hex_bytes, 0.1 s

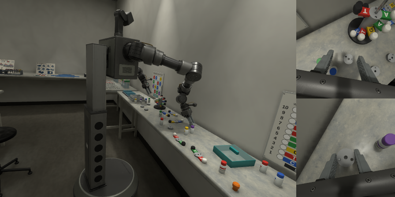R 385 426 1065, 48 84 -24, -45 0 -89, 41. L 47 331 1642, 52 84 -18, -34 1 -94, 58. Base. Camera 467, 2 24 97, 100 -9 0

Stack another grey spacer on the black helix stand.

7AF7387258A97FD704AEF80080080080080080077F800800800
